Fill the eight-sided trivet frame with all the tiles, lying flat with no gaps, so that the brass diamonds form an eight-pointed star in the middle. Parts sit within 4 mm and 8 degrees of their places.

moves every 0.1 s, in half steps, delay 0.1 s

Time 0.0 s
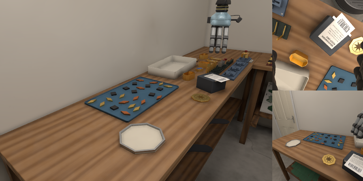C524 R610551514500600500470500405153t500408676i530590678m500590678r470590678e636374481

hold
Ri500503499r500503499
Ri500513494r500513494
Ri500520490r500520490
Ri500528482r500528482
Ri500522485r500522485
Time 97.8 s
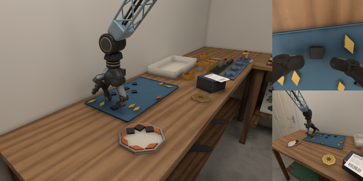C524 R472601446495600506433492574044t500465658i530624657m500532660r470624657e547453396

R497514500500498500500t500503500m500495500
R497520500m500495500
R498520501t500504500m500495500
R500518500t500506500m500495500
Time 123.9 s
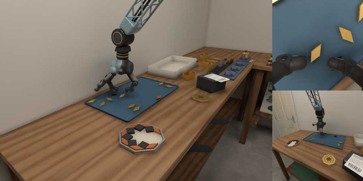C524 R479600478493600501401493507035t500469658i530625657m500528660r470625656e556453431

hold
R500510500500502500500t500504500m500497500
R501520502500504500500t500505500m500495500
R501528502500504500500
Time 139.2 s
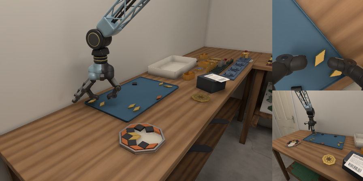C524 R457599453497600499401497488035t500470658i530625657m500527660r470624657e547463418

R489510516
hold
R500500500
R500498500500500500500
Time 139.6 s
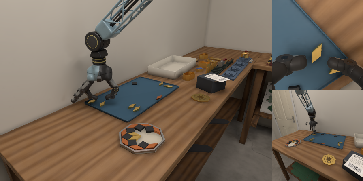C524 R456600455496600500400496491035t500470658i530625657m500527660r470624657e546465419

hold
hold
R501512502t500504500m500496500
R500524503t500506500m500495500
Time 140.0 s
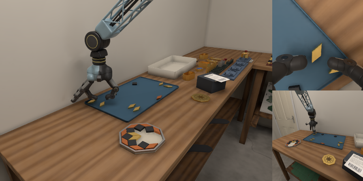C524 R456600455497600499400497491035t500470658i530625657m500527660r470624657e546466419

R500532503m500495500
R498526501t500504500m500495500
R500518500t500503500m500495500
R500512500m500495500
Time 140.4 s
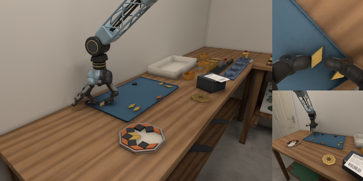C524 R456606456497600499400497491022t500476658i530625657m500521660r470624657e545470420

Rt500503500m500495500
Rt500504500m500495500
Rt500504500m500495500
Rt500504499m500495499
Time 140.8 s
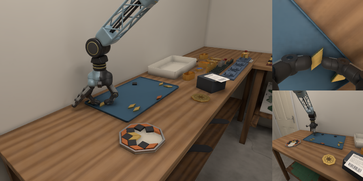C524 R456607456497600499400497491014t500478659i530625657m500516660r470624657e545470420

Rt500500499m500499499
Rt500501498i500498501m500497498r500498501
Ri500496503r500496503
Rt500502499i500495504m500496499r500494505
Ri500494505r500494505
R500494500i500494505r500494505
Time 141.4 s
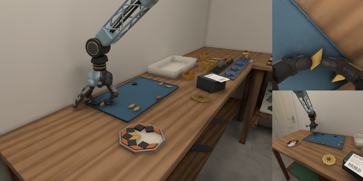C524 R456607456497600499400497491013t500478658i530620661m500515661r470619662e545470420

R500482500i500494505m500497498r500495504
R507468490
R521454467
R536452444e516426458
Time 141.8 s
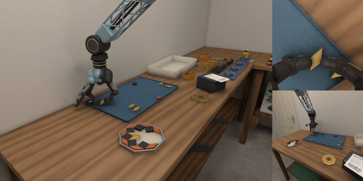C524 R456603454496600499400496491013t500478658i530614665m500515660r470614665e546468419

R542456429
R553470414
R564486395
R574496381500498500500
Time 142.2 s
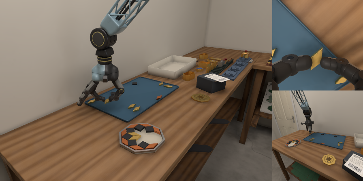C524 R467595436496600500400496491013t500478658i530614666m500515660r470614666e551448407

R576500374
R576498374
R578498376
R574500378
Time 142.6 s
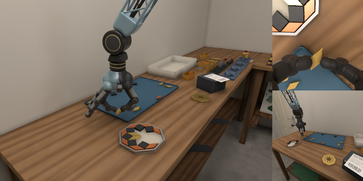C524 R481595414495600500401495490013t500478658i530614666m500515660r470614666e555438397

R572504385
R561512401500498497500
R549524422
R536530441
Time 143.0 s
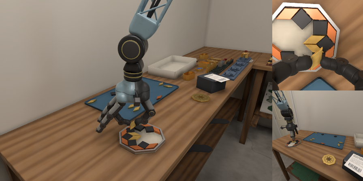C524 R495597390496600500401496489013t500478658i530614666m500515660r470614666e560431380

R528530457
R516518471
R508508487
R502502499
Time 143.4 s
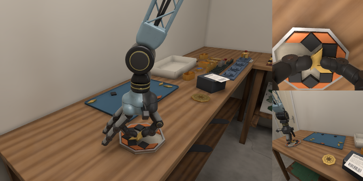C524 R499602384496600500401496489013t500478658i530614666m500515660r470614666e559432377

hold
hold
R498504501
R498508501499500498500
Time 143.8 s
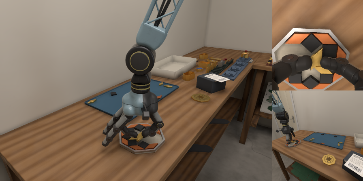C524 R499602384496600500401496489013t500478658i530614666m500515660r470614666e559433377

R500512503
R501510502
R501510502
R500510500
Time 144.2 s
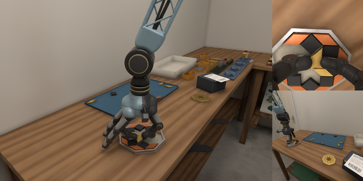C524 R499604384497600500401497489013t500478658i530614666m500515660r470614666e558434378

R499508498
hold
hold
hold
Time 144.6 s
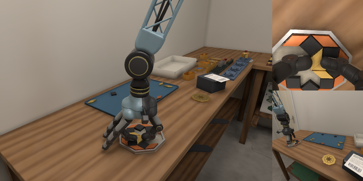C524 R499605384497600500401497489013t500479658i530614666m500515660r470614666e557435378

Rm500497499r500499500
R499500498t500501500m500499500
R499498498499500498500t500499500m500501500r500501500
R500496500
R501488502t500498500i500501499m500502500
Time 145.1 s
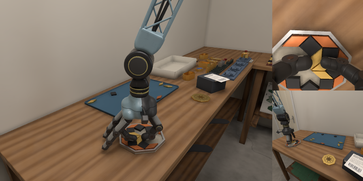C524 R499605384498600499401498489013t500479658i530614666m500515661r470615665e557435378

R502476503t500496500i500506496m500506500r500504497
R508464524500502500500t500493500i500508494m500509500r500505496
R514460552500504500500t500491500i500508493m500511499r500505496
R520464577500506500500t500494500i500506495r500505496
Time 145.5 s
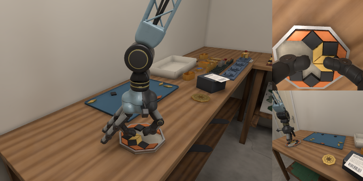C524 R500599388498600499400498491028t500473658i530621660m500523660r470619662e560430381

R524472589498508501500t500497500r500505496e520472550
R530484607500508500500i500505496m500502500r500505495e516482563
R534494624500510500500i500503497e513490575
R537500634500512500500e513496585
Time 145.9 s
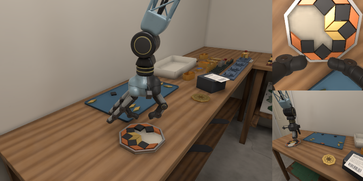C524 R506595409497600499400497496035t500470658i530623658m500528660r470623658e564426393

R538500636500512500500i500502498e514496587
R537500634502512499500
R535500635502510499500
R537500634500510500500
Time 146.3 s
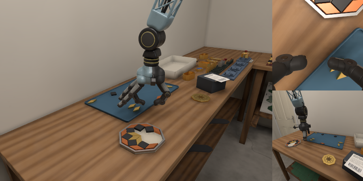C524 R512595433497600500400497504035t500469658i530622659m500528660r470624657e566426407

R538500636500512500500
R538500636500512500500
R534500634501512502500
R537500634503510500500
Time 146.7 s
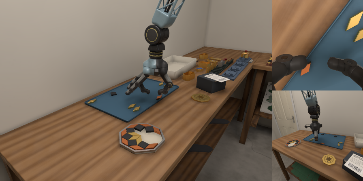C524 R521595464497600499401497512035t500469658i530623659m500528660r470624657e572428428

R537500634502510499500
R537500634500512500500
R537500634501512502500
R536500630501512502500
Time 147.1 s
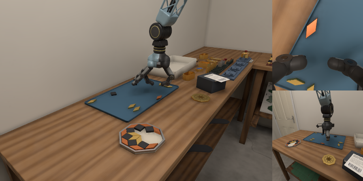C524 R528595491497600500402497520035t500469658i530623659m500528660r470624657e578432444

R532504621501510502500e517530557
R526514603502508499500e511534549
R522522581502506499500e506534542
R514522557e505530534
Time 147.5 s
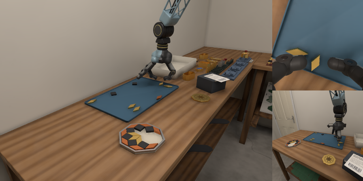C524 R534598512497600500403497526035t500469658i530623659m500528660r470624657e581438455

R510518540501504502500
R505510521
hold
hold
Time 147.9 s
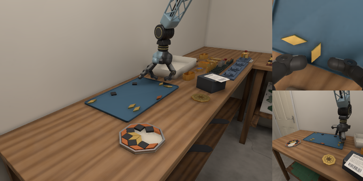C524 R536600518497600501404497528035t500469658i530623659m500528660r470624657e582441458

hold
hold
R502510499500498500500t500504500i500502498m500497501
R502520499500494500500t500505500m500495501
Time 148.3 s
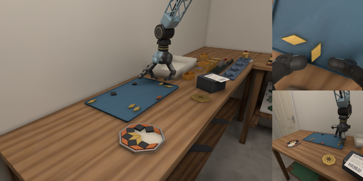C524 R536600518497600501404496527035t500470658i530623659m500528660r470624657e581442458

R502528499500494500500t500505500m500495500
R500526500500496500500t500504500m500494500
R499522498t500503500m500494500
R500516500t500503500m500495500
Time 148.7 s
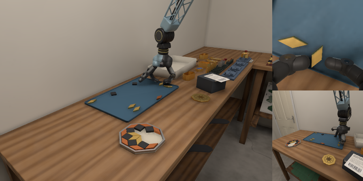C524 R536606518497600501403497524023t500475658i530622660m500521660r470624657e581445460

R500508500t500503500m500495500
Rt500504500m500494500
Rt500504500
Rt500504499m500494499
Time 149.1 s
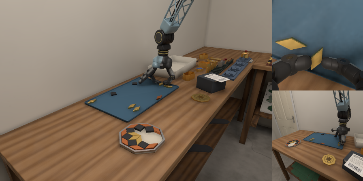C524 R536607518497600501403496524013t500478659i530622660m500515661r470624657e580446461

Rt500500499m500499499
Rt500501498i500501499m500497498r500497503
Ri500499501r500496504
Rt500502499i500498501m500496499r500494505
Ri500498501r500492506
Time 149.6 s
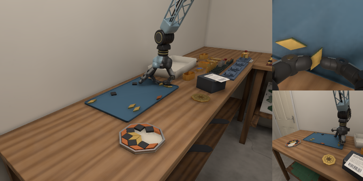C524 R536607518497600501403497524013t500478658i530620661m500514660r470621660e580446461

R500494500
R500484500i500495504r500495504
R498468487500496500500
R489454466500490500500
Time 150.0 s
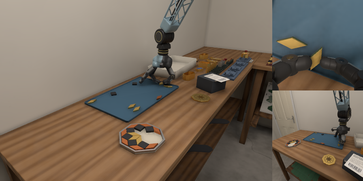C524 R536604517497600501403497524013t500478658i530616664m500514661r470614665e581443460

R481450440500484500500
R476458423500480500500
R470472405500474500500
R462486384500468500500
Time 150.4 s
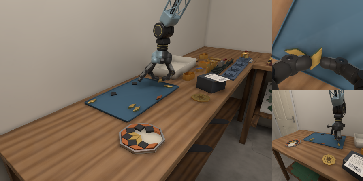C524 R531596503496600501401496510013t500478658i530614666m500514661r470613666e581434451

R459496366499464498500
R457502360499464498500
R457500360499464498500
R457500360500464500500
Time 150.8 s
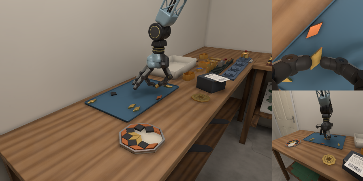C524 R522595475497600500401496485013t500478658i530614666m500514661r470613666e577429439

R457500360500462500500e469486428
R457500360500462500500
R457498360499462498500
R457498360497462500500
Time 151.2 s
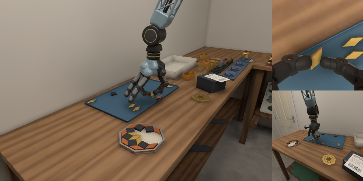C524 R513595447497600499409497459013t500478658i530614666m500514661r470613666e571427424

R455500362498464501500
R458500362498464501500
R458502362500464500500
R459502371500466500500
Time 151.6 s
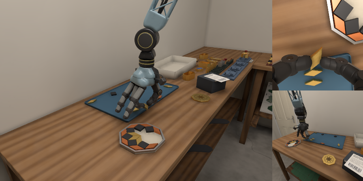C524 R505595419497600498422496437013t500478658i530614666m500514661r470613666e566427411

R465512389500470500500
R472522414498476501500i500499500m500496497
R481530437498482501500
R487528455498488501500
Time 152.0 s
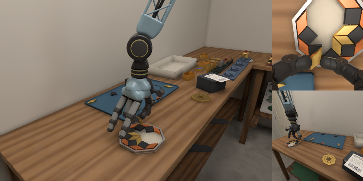C524 R499599400498600497435496424013t500478658i530613666m500514661r470613666e561431401

R491518472
R496508488500498500500
hold
hold
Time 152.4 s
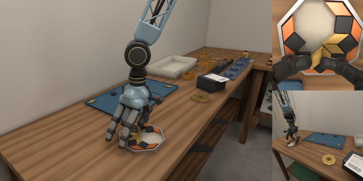C524 R498602396498600497437496423013t500478659i530613666m500514660r470613666e559434399

hold
R502504499500496500500
R503508498502494499500
R502510496
R500508497
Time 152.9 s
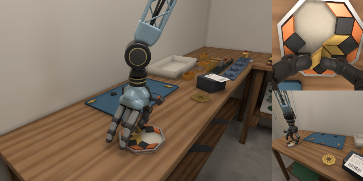C524 R498603396498600497439497421013t500478659i530613666m500514660r470613666e558434399

R500508500
R500510503
R500508503500502500500
R498504504500504500500
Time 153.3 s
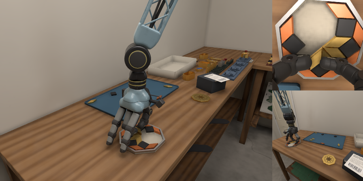C524 R498605396498600498439497421013t500478659i530613666m500514660r470613666e557436399

hold
hold
hold
Rt500501500m500498499
R500500500499500498500t500500499m500499500
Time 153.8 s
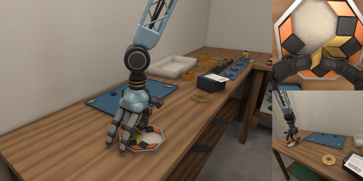C524 R498605396498600498437497422013t500478659i530613666m500514660r470613666e557436399

R500498500t500499500m500501500
R500496500
R500486500t500498500i500502499m500504500r500502499
R501476504500502500500t500495500i500507495m500508500r500506495
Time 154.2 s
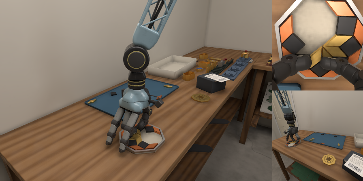C524 R498604396499600497437497422015t500477658i530613666m500515660r470614666e557435399

R509466526500510500500t500492500i500509494m500510500r500508493
R518460551498522501500t500490501i500508494m500512500r500505495e529466519
R526464575498532501500t500489500i500505495m500512500r500504497
R530474587498538501500t500488505i500503498m500512502
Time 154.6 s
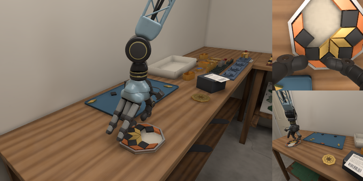C524 R500597405498600497428496431036t500468659i530623659m500528661r470616664e562429403

R536488603498546501500t500488510m500512507
R541494616498552504500t500492508r500505496
R543498622498554504500t500497504r500505495
R543500622500554503500t500501499
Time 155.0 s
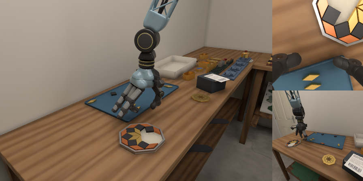C524 R507595424495600497411494455059t500457667i530624657m500539667r470620661e567427411

R541502624500554503500t500501499r500505496
R541500624501554504500t500502498r500503497
R543500622501554504500t500501498r500505496
R541500616501552504500t500500499r500502498
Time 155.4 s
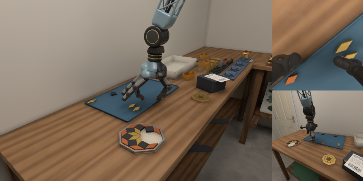C524 R517595452491600499400491497058t500459666i530624657m500540667r470623658e573426426

R534506599501544502500
R529512583501536502500
R521514559501526502500
R515510541501518502500
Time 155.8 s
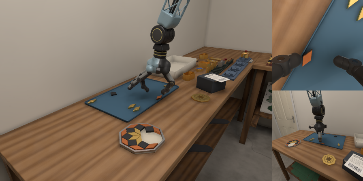C524 R523597469490599502403490523058t500459665i530624657m500540667r470625657e575428434

R507504522503510500500
hold
hold
R500500500
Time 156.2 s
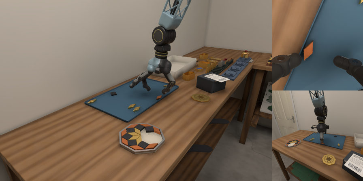C524 R523598472490599503404490528058t500459665i530624657m500540667r470625657e575428434

hold
R496506501
R488516501
R487522502
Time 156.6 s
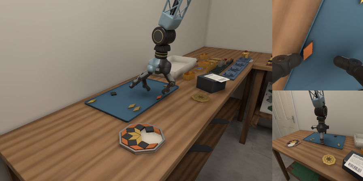C524 R523599473490599503404489527058t500459665i530624657m500540667r470625657e574430434

R491524502
R498518501
R500514500
R500508500
